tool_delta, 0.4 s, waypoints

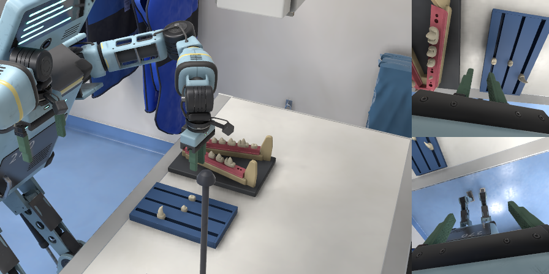R -362 718 1044, 0 100 0, -44 0 -90, 110. L 0 891 1216, 0 100 1, -50 0 -87, 30. Base. Camera 1015, 1 55 83, 100 -3 0

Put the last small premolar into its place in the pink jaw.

R500500500 L512581522500501492500 B500500500
